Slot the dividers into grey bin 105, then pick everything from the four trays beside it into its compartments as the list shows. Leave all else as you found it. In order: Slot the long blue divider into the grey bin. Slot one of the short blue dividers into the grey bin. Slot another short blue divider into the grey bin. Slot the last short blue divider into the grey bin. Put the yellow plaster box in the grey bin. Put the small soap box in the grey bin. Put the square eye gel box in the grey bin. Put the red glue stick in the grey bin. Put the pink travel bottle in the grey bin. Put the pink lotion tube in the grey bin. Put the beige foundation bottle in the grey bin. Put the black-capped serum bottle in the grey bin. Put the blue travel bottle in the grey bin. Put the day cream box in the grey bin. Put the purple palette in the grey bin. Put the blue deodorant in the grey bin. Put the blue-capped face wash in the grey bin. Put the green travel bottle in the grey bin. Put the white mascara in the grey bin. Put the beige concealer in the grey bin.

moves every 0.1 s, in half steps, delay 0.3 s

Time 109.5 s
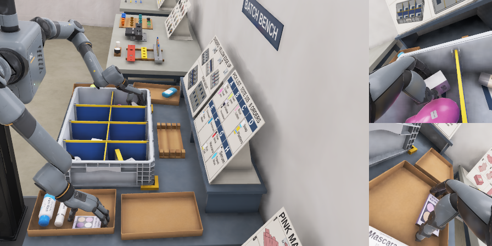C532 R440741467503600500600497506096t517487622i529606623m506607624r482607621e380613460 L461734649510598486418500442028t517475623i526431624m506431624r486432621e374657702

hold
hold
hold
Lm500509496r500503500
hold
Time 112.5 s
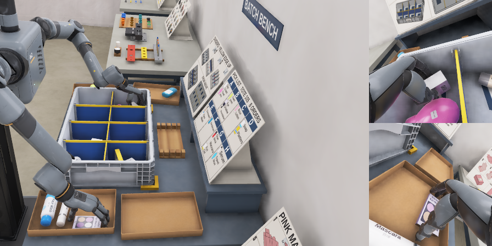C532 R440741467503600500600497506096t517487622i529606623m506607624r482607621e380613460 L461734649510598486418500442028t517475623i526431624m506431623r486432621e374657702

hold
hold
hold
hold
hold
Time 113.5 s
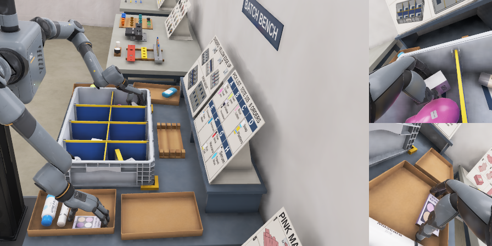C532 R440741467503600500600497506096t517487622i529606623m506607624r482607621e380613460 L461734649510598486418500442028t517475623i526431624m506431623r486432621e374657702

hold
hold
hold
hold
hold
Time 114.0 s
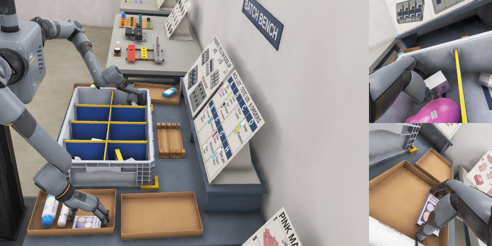C532 R440741467503600500600497506096t517487622i529606623m506607624r482607621e380613460 L461734649510598486418500442028t517475623i526431624m506431623r486432621e374657702

hold
hold
hold
hold
hold
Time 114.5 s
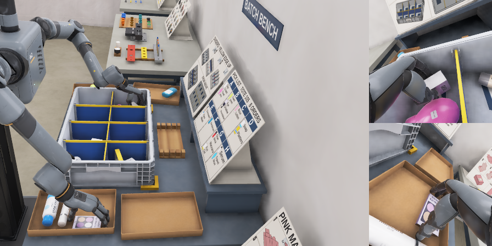C532 R440741467503600500600497506096t517487622i529606623m506607624r482607621e380613460 L461734649510598486418500442028t517475623i526431624m506431623r486432621e374657702

hold
hold
hold
hold
hold
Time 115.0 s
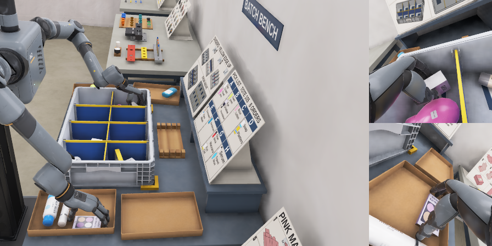C532 R440741467503600500600497506096t517487622i529606623m506607624r482607621e380613460 L461734649510598486418500442028t517475623i526431624m506431623r486432621e374657702

hold
Rm500502500
hold
hold
hold
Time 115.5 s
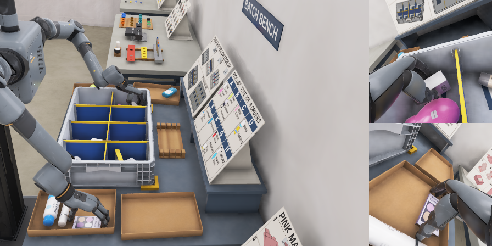C532 R440741467503600500600497506096t517487622i529606623m506607624r482607621e380613460 L461734649510598486418500442028t517475623i526431624m506431623r486432621e374657702

hold
hold
hold
hold
hold
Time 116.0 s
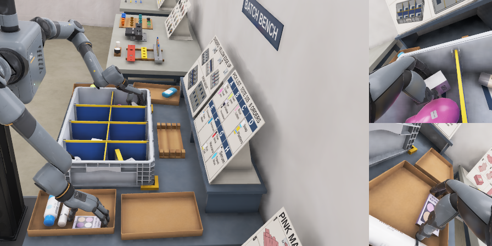C532 R440741467503600500600497506096t517487622i529606623m506607624r482607621e380613460 L461734649510598486418500442028t517475623i526431624m506431623r486432621e374657702

Rm500502501
hold
hold
hold
Rm500501500
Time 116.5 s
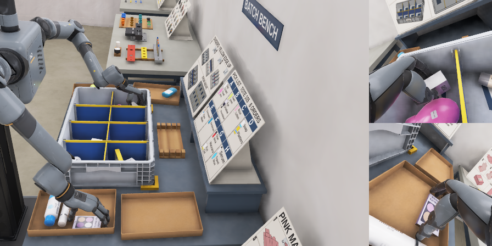C532 R440741467503600500600497506096t517487622i529606623m506608625r482607621e380613460 L461734649510598486418500442028t517475623i526431624m506431623r486432621e374657702

hold
Rm500501499
hold
hold
hold
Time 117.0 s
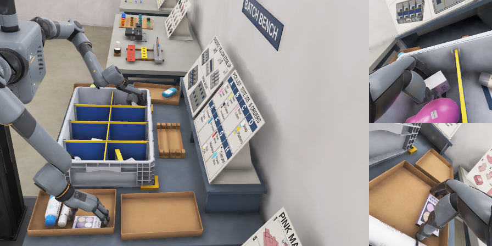C532 R440741467503600500600497506096t517487622i529606623m506608625r482607621e380613460 L461734649510598486418500442028t517475623i526431624m506431623r486432621e374657702

hold
hold
hold
Rm500500501
hold
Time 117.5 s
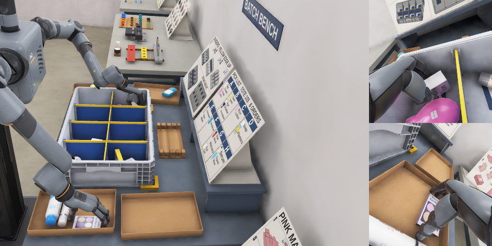C532 R440741467503600500600497506096t517487622i529606623m506608624r482607621e380613460 L461734649510598486418500442028t517475623i526431624m506431623r486432621e374657702

Lt503474491r500504499
hold
hold
Rm500500499
hold
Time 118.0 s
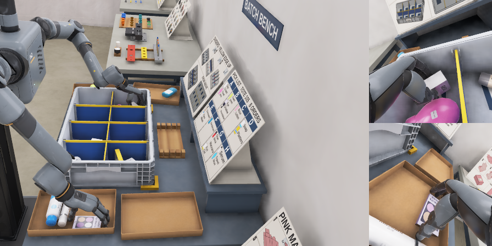C532 R440741467503600500600497506096t517487622i529606623m506608625r482607621e380613460 L461734649510598486418500442028t517475623i526431624m506431623r486432621e374657702

Rt500501501i500498501m500499500 Lt503475493i499515496r500504499
Rt500506502i499491502m500493501r501494500 Lt501488497i500507498m500504499r500502500
Rt500512502i499491501m500488501r501488500 L500498500t500500499i500499500m500499500r500499500
Rt500513501i499490500m500487500r501489500 Lt500501500
Rt500505501i501500500m500499500r500498500 L500496500t500501500i500498500m500498500r500498500
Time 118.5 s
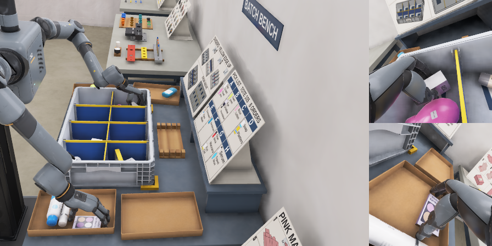C532 R440741467503600500600497506096t517487622i529605624m506608624r482607621e380613460 L461734649510598486418500442028t517476623i526431624m506431623r486432621e374657702

Rt500516503i500494502m500500501r500499500 L500488498t500501500i500498500m500498500r500498500
Rt500528504i499485503m500498501r500496501 L500476498t500502500i500497500m500497500r500497500
R498488500t500530503i499482503m500496501r500494501 L502458498t500509500i501492500m500491500r499490500
R500468500t501532502i499480502m500491501e510460521 L502440498t500513500i501488500m500487500r499488500
R512436503500496500500i498478501e516432538 L502424502t500510500i501491500m500491500r499489500
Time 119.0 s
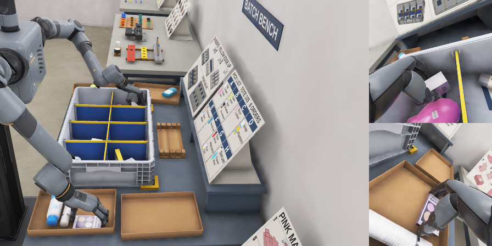C532 R440741467503600500600497506088t517495624i528599625m506600624r483599621e380612460 L461731649510598486418500442035t517479623i526427624m506428624r485429621e374656702

R521408507500490500500e504418548 L501414506502502500500m500495500
R545404518500476500500m500493500 L507414516504508501500m500499501
R576424529500462500500 L516420528507518504500m500499501
R601446536500450498500 L528432543511526505500
R611460543502444498500 L537444555513532505500
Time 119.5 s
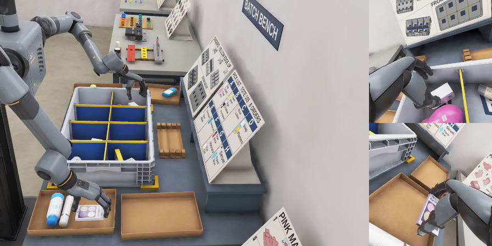C532 R445723469502600500599498515087t516495624i528598625m506599625r483599621e380597468 L462711651510599487417501444059t516491623i527416625m506416624r484415621e372644705

R607464556502442498500 L544454563515534505500
R594464567500444498500 L544462569516536503500
R571468587500448498500t503531502r500494501 L542472571516538501500
R546476610500454498500e549612502 L542484571516538499500
R518486623500460498500e547562510 L542496572516538499500
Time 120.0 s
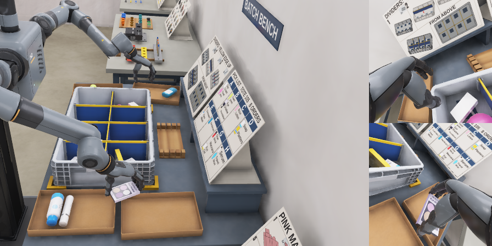C532 R469713480502600502583497556087t516495624i528598625m506599625r483599621e373616456 L470697664503600496406502467059t516492623i527416625m506415625r484415621e369634706

R495492626500466500500 L542506572517538498500e513496497
R483494627500470500500 L540516570517538496500
R479494624500472500500 L538528568517536496500
R477496624500474500500 L537542567517536496500
R477496624502474500500 L537548565516534493500
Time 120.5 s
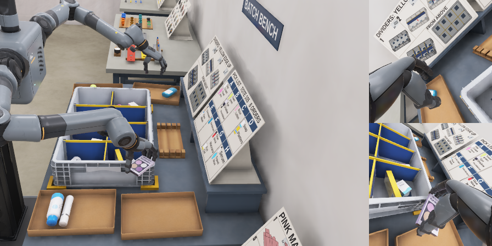C532 R476708514501600502553498585087t517495624i528598625m506599625r483598621e384646455 L483696685505599511400504506059t516492623i527416625m506415625r484415621e371631705

R475498624502472500500 L534556561514532493500
R471498623500470500500 L533560556512530492500
R467498622500470500500 L529564553512528492500
R465498621500472500500 L529566553512526492500
R463500621500472498500 L524566548512524492500
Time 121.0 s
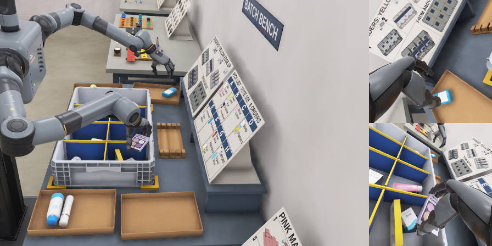C532 R470707544500600502532498595087t517495624i528598625m506599625r483598621e395656461 L492708701513597520406506534059t516492623i527416625m506415625r484415621e377637704

R462500621500470498500 L520564539510520494500
R458500618500470500500 L513556525505514497500
R458502618500470500500 L506546511502508498500
R456502615502470500500 L501526504
R457502613502472500500 L500510502
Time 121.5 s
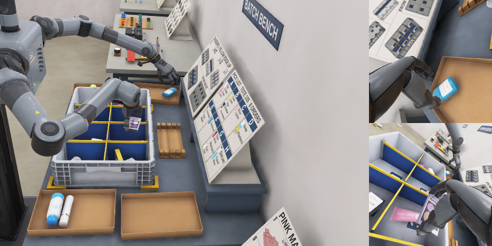C532 R461707577500600501505499600087t517495624i528598625m506599625r483598621e410666477 L499725713524594524416507554059t516492623i527416625m506415625r484415621e386649698

R463508594500476498500
R473518568500482498500
R486518536
R495508513502498500500
R500500500
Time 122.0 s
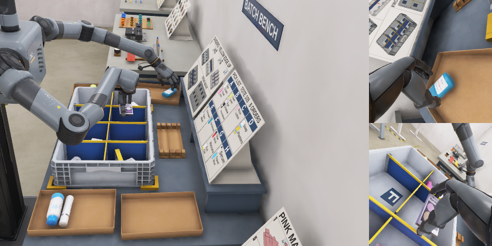C532 R451709605499600500480500598087t517495624i528598625m506599625r483598621e423671499 L499730714525594524417507556059t516492623i527416625m506415625r484415621e389654696

Rt501530502i499479502r500495501
hold
hold
hold
L498500502
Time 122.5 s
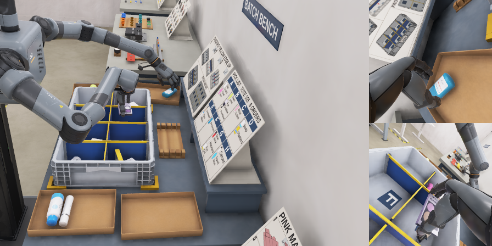C532 R450711608499600501478499597087t517495624i528598625m506599625r483598621e424672503 L499730714525594525417507556059t516492623i527416625m506415625r484415621e389654696

hold
hold
R500504500 Lt500499500
R500528500500498500500 Lt500503500i500496500m500497500r500497500
R500556500 L500502498
R500582500e489522504 L500516498
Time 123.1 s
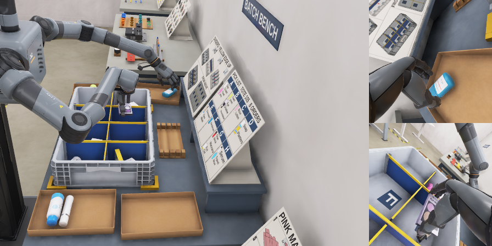C532 R450711608499600501478499598087t517495624i528598625m506599625r483599622e424672503 L499730715525594525417507556059t516492623i527416625m506415625r484415621e389654696

R498596500 L500530498
R498594500 L500536498
R498580500 L502534498
R500556500 L500530498
R500536498 L500522498
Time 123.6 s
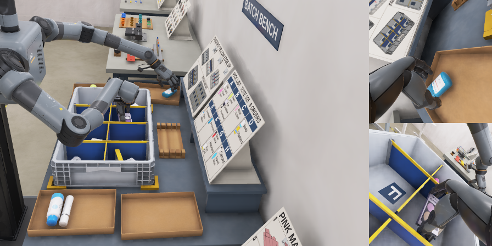C532 R450727608499600501477499597087t517495624i528598625m506599625r483599622e422677504 L499733714525594525417507556065t516494623i527412625m506413625r484413621e390656695

R498516500 L500512498
R498504500
hold
Rt502529502i499478502r500495501 L500500500
Rt502522503i499484502m500495501r500496500 Lt500495500i500503500m500503500r500502500
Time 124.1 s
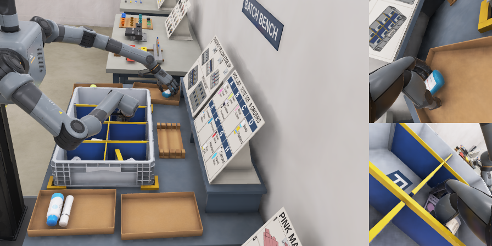C532 R449741608499600501477499597087t517495624i528598625m506599625r483598622e419681506 L499740714525594525417507556065t516494623i527412625m506413625r484412621e392661692

R500500500t500507501i500495501m500498500r500499500 Lt500490500i499509500m500508500r501508500
Rt500500501i500501500m500501500r500501500 Lt500486500i499513500m500512500r501512500
R500498500t500499500i500502500m500502500r500502500 Lt501498500i500501500m500501500r501506500
R500492500i500502500m500503500r500502500 Lt501492500i500503500m500502500r500505500
R500472500t500499500i500502500m500503500r500503500 Lt502482497i499509499m500504499
R500448500t500496499i500504499m500506500r500505500 L500496500t502471493i499516497m500509498r500503500
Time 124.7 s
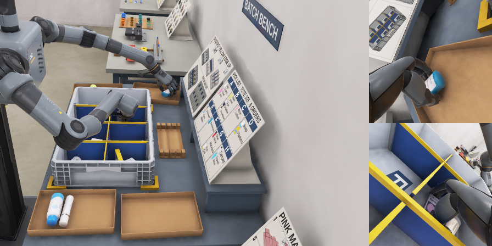C532 R449741608499600501477499597091t516491623i528599625m506599624r483599621e419681506 L499740714525594525417507556046t516484623i526422625m506421625r485422621e392661692

R500414500i500505499r500505500 L500480500t502473493i499516497m500509498e498482508
R502388498m500504500r500504500 L500460500t503473493i499518497m500511498r500503500e490470516
R504378493500502500500 L500432500t503475494e482458525
R506384481500506500500t501498500 L499412496500502500500t503476494i499516497r500504499e478448528
R522414445502518500500t501496499 L492398488t503478495i499514498m500509498r500504499
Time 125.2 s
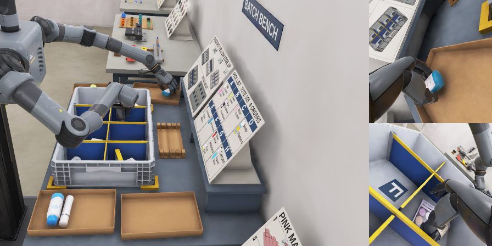C532 R450727608500600501477499597096t516489622i529605624m506606625r482606621e421678504 L500738714525594525417507556042t516480623i526422625m506420625r485425621e392659692

R538450410503530503500 L488396473t503480496i499512498m500508498r500503499
R547480387505536503500 L476410450503502505500t502482496m500507498
R550496382506536501500 L469426428503502505500t502483496i499511498r500502500
R551504380506538499500 L460456411503502505500t502484497r500501500
R548502384506538499500 L455478404503502507500i499510499m500506499
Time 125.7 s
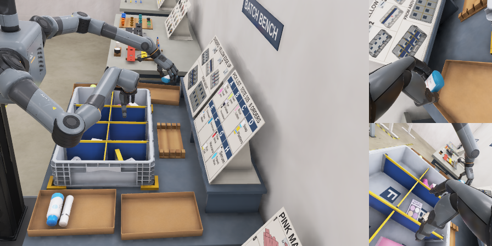C532 R457704592499600504497496600096t517487622i529604624m506607625r482607621e418668488 L497712708524594525418506557043t517481623i526422625m506422625r485427621e383642701

R544502383506538499500 L452494400503502507500t502482497i499511499r500502500
R540504380506540499500 L453500398503502507500
R533506376505542497500e426460437 L455502398505504507500
R521506376505544497500 L455500398505504507500
R507506375505546497500 L452500400503502507500
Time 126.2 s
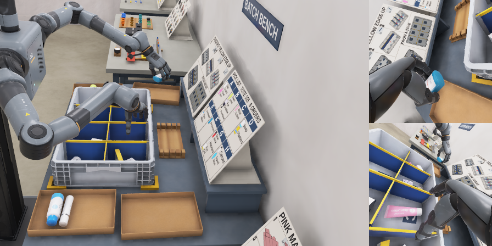C532 R469705560503599511532489594096t517487622i529604624m506607625r482607621e400663467 L485705683520594528419500558043t517482623i526423625m506422625r485428621e374635704

R494508376505546495500 L454500402503502505500e507506497
R483510390505542495500 L458500409503502505500e513506497
R476510405503538495500e427410476 L463500418503502505500t501483497i499510498r500501500
R473510416503536497500e439406487 L469502428503502505500
R471510434503528497500e444448494 L472502439503502505500
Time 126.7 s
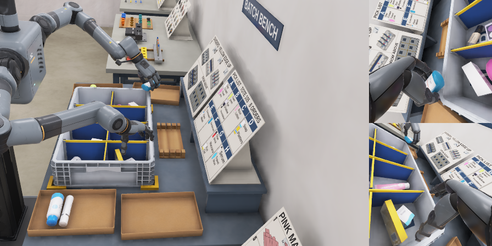C532 R470706527512598513566482573096t517487622i529604624m506607625r482607621e376647453 L473705657516594532420493560043t517482623i526423625m506422625r485428621e375636704

R469510446503524497500e429514495 L475502445501502504500e513508497
R470508442503524497500e413556495 L475500447501502504500e523514491
R462510428503530497500e394574506 L472498439503502505500
R447514413501538496500 L463500418503504505500
R434520400501544494500 L457500405505504505500
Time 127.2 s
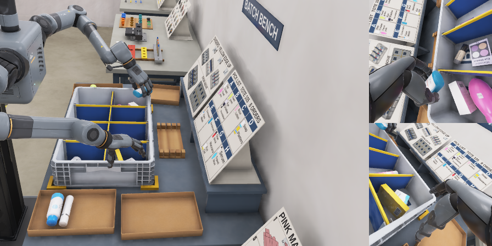C532 R463708509519597513582477552096t517487622i529604624m506607625r482607621e358640451 L465706640513593533422489561043t517482623i526423625m506422625r485428621e380639703

R430526397501546494500 L455500404505502505500
R441534412501540494500 L459500415505502505500
R462542441499526496500 L469500434503502505500
R478540469498514498500 L482502459
R492520488500506500500 L494500482
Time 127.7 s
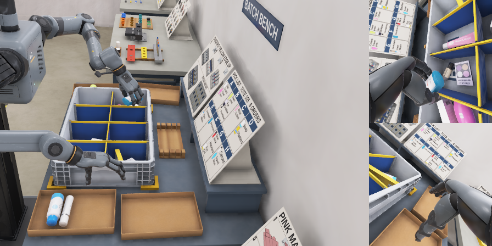C532 R449713486527596507594472521096t517487622i529604624m506607625r482607621e330655459 L456706619510593536423483562043t517482623i526423625m506422625r485428621e390646697

hold
R500500502
hold
B497500500
B486500500
